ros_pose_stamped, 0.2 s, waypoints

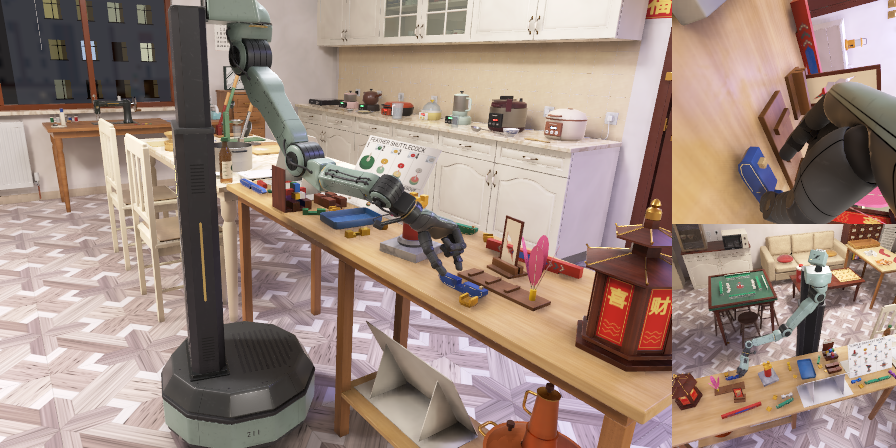R 470 -668 50, 17 -59 -79, 96 27 0, 24, tips 19 27 149, 19 87 150, 8 52 89, -13 49 79. Base. Camera -231 -1714 556, 32 89 -31, 94 -33 2
pose: {position: {x: 0.4697, y: -0.6680, z: 0.0501}, orientation: {x: 0.571, y: 0.754, z: -0.196, w: 0.258}}
gripper: {position: 0.0238}
thumb: {thumb_x: 0.0190, thumb_y: 0.0266, thumb_z: 0.1487}
index: {index_x: 0.0194, index_y: 0.0868, index_z: 0.1503}
middle: {middle_x: 0.0081, middle_y: 0.0523, middle_z: 0.0891}
ring: {ring_x: -0.0130, ring_y: 0.0486, ring_z: 0.0792}
base: {forward: 0.0000, left: 0.0000, turn_left: 0.000}

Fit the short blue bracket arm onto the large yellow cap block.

pose: {position: {x: 0.4701, y: -0.6679, z: 0.0352}, orientation: {x: 0.571, y: 0.754, z: -0.196, w: 0.259}}
gripper: {position: 0.0216}
thumb: {thumb_x: 0.0191, thumb_y: 0.0266, thumb_z: 0.1487}
index: {index_x: 0.0193, index_y: 0.0831, index_z: 0.1503}
middle: {middle_x: 0.0080, middle_y: 0.0521, middle_z: 0.0890}
ring: {ring_x: -0.0130, ring_y: 0.0484, ring_z: 0.0788}
base: {forward: 0.0001, left: 0.0000, turn_left: 0.000}
